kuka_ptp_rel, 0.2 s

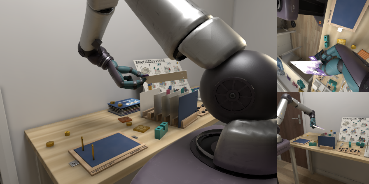R joints -9 45 -23 75 -21 97 -77, 447 -175 210, -57 -82 -9, -28 30 -91, 0, tips 15 43 123, 24 54 125, 6 54 125, -10 42 56, -22 42 51. Torso joints 627. Base. Camera -23 296 298, 71 -67 -21, -69 -72 -3

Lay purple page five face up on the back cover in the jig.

PTP_REL {A1 0.01, A2 0.93, A3 -0.73, A4 -1.41, A5 3.95, A6 1.00, A7 7.06}
